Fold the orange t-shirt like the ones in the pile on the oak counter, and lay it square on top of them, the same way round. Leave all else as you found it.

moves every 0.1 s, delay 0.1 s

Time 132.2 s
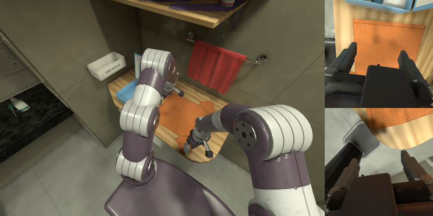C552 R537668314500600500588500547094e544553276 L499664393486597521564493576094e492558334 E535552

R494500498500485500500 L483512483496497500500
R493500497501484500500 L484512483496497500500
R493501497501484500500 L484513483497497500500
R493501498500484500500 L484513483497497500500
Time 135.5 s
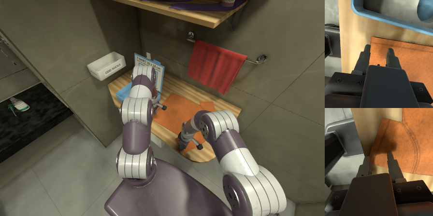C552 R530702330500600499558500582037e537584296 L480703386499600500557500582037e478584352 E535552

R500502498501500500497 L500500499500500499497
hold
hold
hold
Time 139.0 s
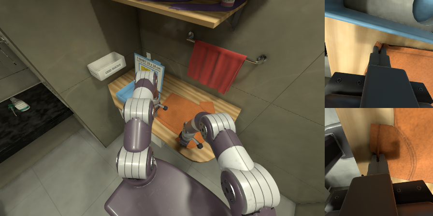C552 R532707334499600500558500582004e539590299 L482709391500600500557500582004e480591355 E535552

hold
hold
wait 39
L501500499
R501498499 L501498499
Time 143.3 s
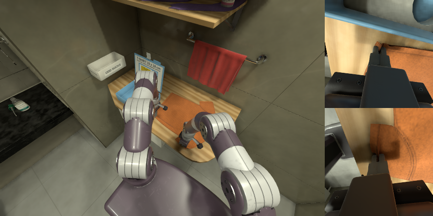C552 R532707334499600501558500582003e539590299 L482709391500600500557500582004e480591355 E535552

R501492499 L501496499
R501488500 L500494499
R502485500 L500493499
R502483501 L501493499
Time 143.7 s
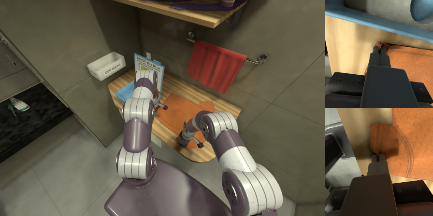C552 R532704334500600501558500582003e539587298 L482707390500600500557500582004e480590354 E535552

R503482503 L501493500
R505480505 L502493501
R506479507 L502492501
R507479510 L503491502
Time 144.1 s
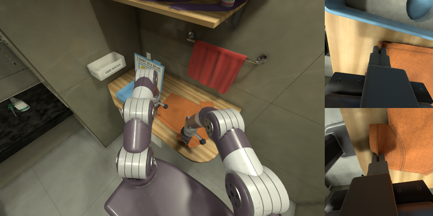C552 R534696336499600501558500582003e541582296 L483705391500600500557500582004e480588353 E535552

R509479512 L503491503
R511480515 L504492504
R513482517 L504492505
R514484519 L505493505
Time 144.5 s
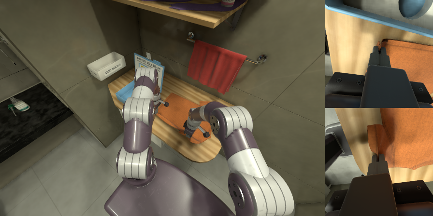C552 R538687342499600501558500582003e543578296 L484701393500600500557500582004e481586353 E535552

R515486520 L505494505
R516489521 L505495506
R516491523 L505495507
R517494523 L506496507
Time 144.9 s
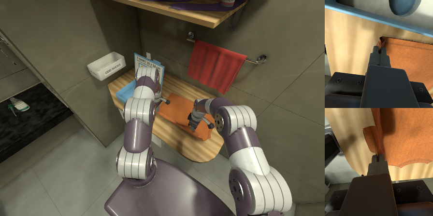C552 R545682351499600500558500582003e548579298 L486699396500600500557500582004e482586353 E535552

R517497523 L506497506
R517501523 L506498506
R516503522 L505499506
R512503516 L505500505
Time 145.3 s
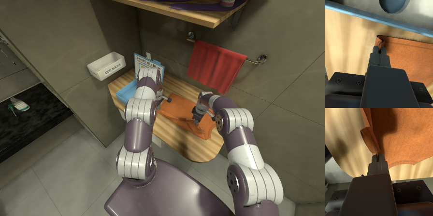C552 R552681362499600500558501582003e552587301 L489699399500600500557500582004e483588354 E535552

R506502506 L504501504
L503500503
hold
hold
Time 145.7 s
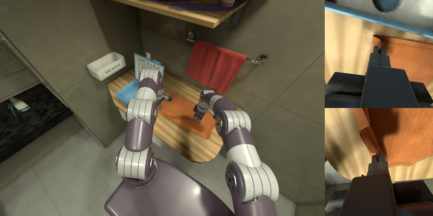C552 R554682365500600500558500582003e553592303 L490699401500600500557500582004e484590354 E535552

hold
R500499499
hold
hold
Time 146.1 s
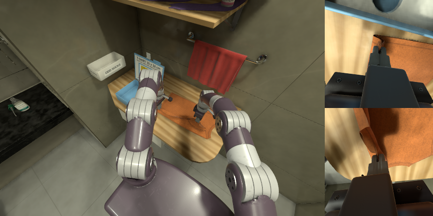C552 R554682365500600500558500582003e553592303 L490699402500600500557500582004e484590354 E535552

Re500501501
hold
hold
hold
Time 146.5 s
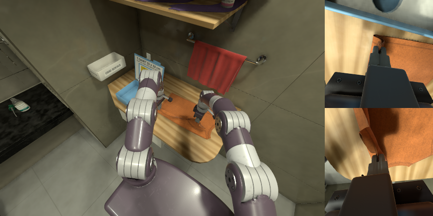C552 R554683365500600500558500582003e553593303 L490700401500600500557500582004e484590355 E535552

hold
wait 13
R500499497 L500499498
R501499496 L500499497 B501501500
R501498495 L501498496 B503502501
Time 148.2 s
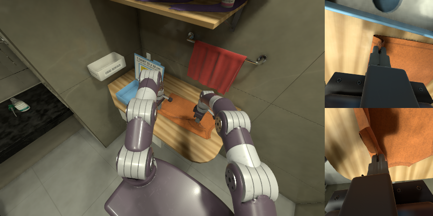C552 R554683364500600500558500582003e553593303 L490700401500600500557500582004e484590355 E535552

R501499495 L501499495 B504502501
R501500493 L501500494 B504502501
R501499491 L502499492 B505503502
R501498490 L502498491500501501500 B506504502
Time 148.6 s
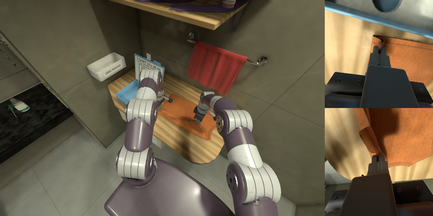C552 R554683362500600501558500582003e553591302 L491700399500600500557500582004e484589354 E535552

R501499490 L502498491 B507504502
R502499490499501500500 L502499491 B507505502
R502499488 L502499489 B508505502
R501498487 L502499488500501500500 B509506503
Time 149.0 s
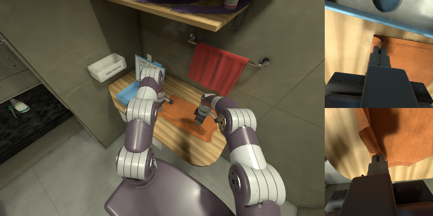C552 R555683359500600500558500581003e554587301 L491700396499600500558500581004e485587353 E535552

R502499485 L503499487 B510506503
R502499485500501500500 L503498487 B510507503
R502499484 L503499486 B511507503
R502498484 L503499486500501500500 B511507504
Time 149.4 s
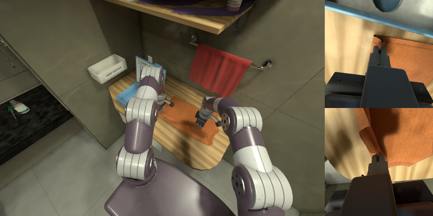C552 R555683353500600500559500581003e554583298 L492700391499600500559500581004e486585351 E535552

R502499483 L503499485 B512507504
R502499482500501500500 L503499483 B513508504
R502499482 L503499483499501500500 B513508504
R502499482 L503499484 B513509504
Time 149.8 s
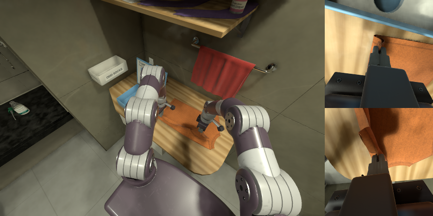C552 R556683347500600501560500580003e555578296 L494700385499600501560500580004e487582349 E535552

R502498481500501500500 L503499483 B514509504
R502498481 L503499483500501500500 B514509504
R502499480 L504499482 B514509504
R502499479499501500500 L504499482500501500500 B514509504
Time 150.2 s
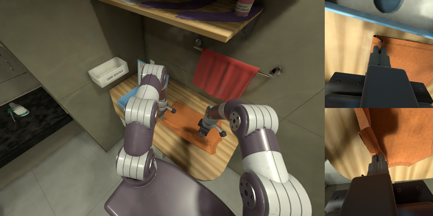C552 R557683339500600501561500579003e555573293 L495700378500600500561500579004e489580347 E535552

R502499479 L503499481 B515509504
R502499480500501500500 L503499481500501500500 B515509505
R502499480 L503499482 B515509505
R502499480500501500500 L503499482 B515510504
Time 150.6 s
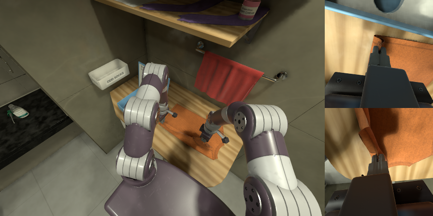C552 R558683331500600500562500579003e556569289 L496700371500600500562500579004e490577345 E535552

R502499479 L503499482500501500500 B515510504
R502499480 L503499482 B514509504
R502499480499501500500 L503499482 B514509505
R502499480 L503499482500501500500 B514509504
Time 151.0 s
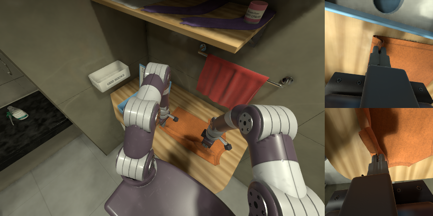C552 R559683323500600501563500578003e556566286 L497700363500600500563500578004e492576343 E535552

R501499481500501500500 L503500482 B514509504
R501499481 L503499484 B513508504
R501499482 L502499484499501500500 B513508504
R501499482500501500500 L502499483 B513508504
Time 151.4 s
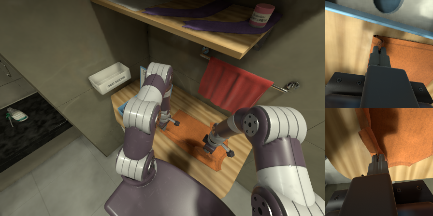C552 R559683315500600500564500577003e557563283 L498700357500600500564500577004e494574341 E535552

R501499483 L502499484500501500500 B512508504
R501499485 L502499486 B511507503
R501499484 L502499486 B511507503
R501499485500501500500 L502499487500501500500 B510506503
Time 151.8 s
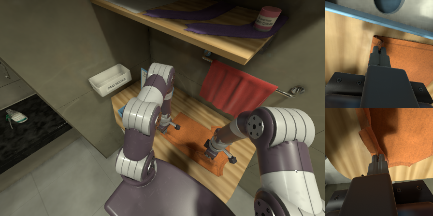C552 R559683308500600500564500577003e557561281 L499700351500600500564500577004e495573339 E535552

R501499487 L502499487 B510506503
R501499487e501497501 L501499488e501501491 B509506503
R500499488 L501499489e500501489 B508505503
R500500490e501497503 L501499490e500501491 B507504502
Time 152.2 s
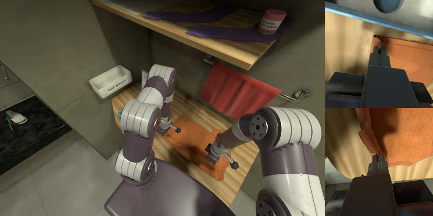C552 R560683303500600500565500576003e557560280 L500700346500600500565500576004e496573336 E535552

R500499490 L501499490500501500500 B507504502
R501499491500501500500 L501499492 B506504502
R501500493 L501500493 B505503501
R500499494 L501499494 B504503501
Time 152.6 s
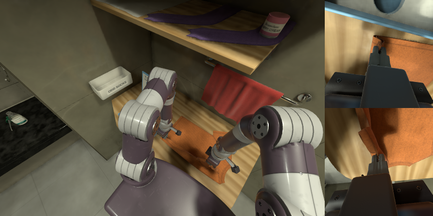C552 R560683300500600500566500575003e558559281 L500701343500600500566500575004e496574334 E535552

R500499494 L501499495 B503502501
R500499495 L500499496 B502502501
B502501501
R500500498
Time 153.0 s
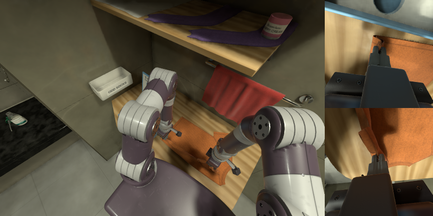C552 R560683298500600500566500575003e558559280 L500701341500600500566500575004e497574333 E535552

R500500499
hold
hold
hold
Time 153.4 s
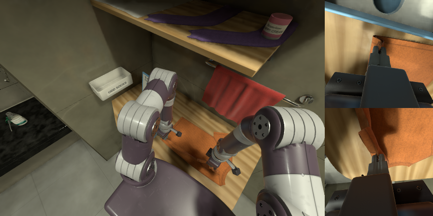C552 R560683298500600500566500575003e558559281 L500701341500600500566500575004e496574333 E535552

hold
hold
hold
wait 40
R505502504 L501500498
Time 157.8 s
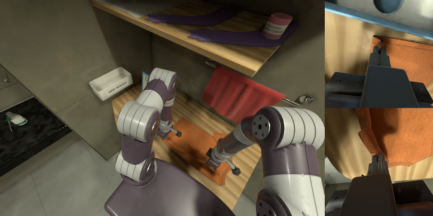C552 R560683298500600500566500575003e558559281 L500701341500600500566500575004e497574333 E535552

R510505510 L502500498
R513508514500501500500 L503501501500501500500
R515511515 L505502504
R514514515 L505504504
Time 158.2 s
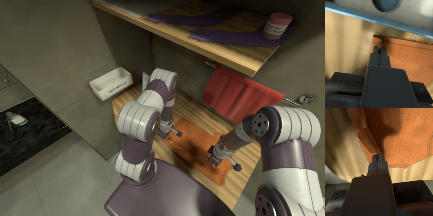C552 R564686303500600500566500575003e561562283 L501701342500600500566500575004e497574333 E535552

R513515514 L504504503
R511516512 L503504502
R509517509 L503504503
R506516507 L502504502
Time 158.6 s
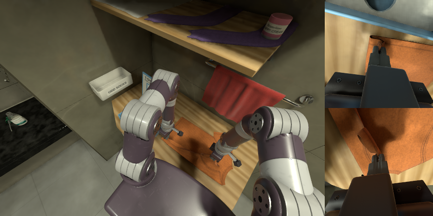C552 R569694309500600500566500575003e565569288 L503704344500600500566500575004e499576334 E535552

R505514505 L502504501
R504512503 L501504500
R503511502 L500503499
R502510501 L500502500
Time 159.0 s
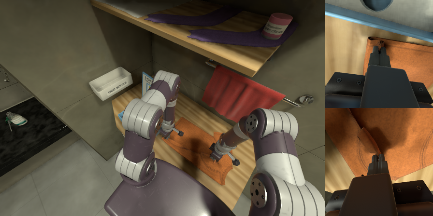C552 R572700311500600500566500575003e567575291 L504706344500600500566500575004e499579336 E535552

R501507500 L501501500
R500504499
L500500498
R500499499
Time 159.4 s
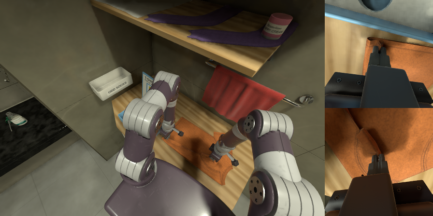C552 R572703312500600500566500575003e568579293 L504706345500600500566500575004e500579336 E535552

hold
hold
R499500498 L499499499
R498501496e500501499 L498500498e501500505
R497503494e499503500 L498501497e501501506
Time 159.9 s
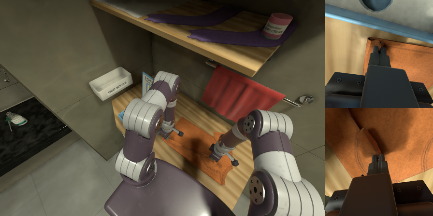C552 R572703312500600500566500575003e567579293 L504707345500600500566500575004e500580336 E535552

R497504492e499502500 L497501496e501501505
R496505491 L497501496e500501503
R496504491 L497501496
R497504493 L497501496
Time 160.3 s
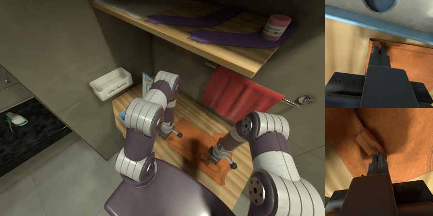C552 R570706309500600500566500575003e567581293 L502708343500600500566500575004e500581338 E535552

R498502495 L498500497
R499501497 L499500498
hold
hold
hold
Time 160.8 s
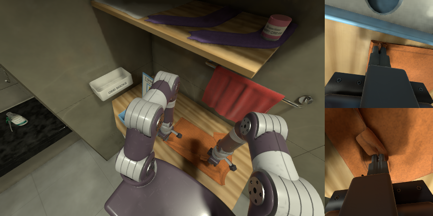C552 R570707307500600500566500575003e567582293 L502708343500600500566500575004e500581338 E535552

R498493495 L500498498
R495486491 L499496498
R491478488 L498495497
R489471485 L498494496
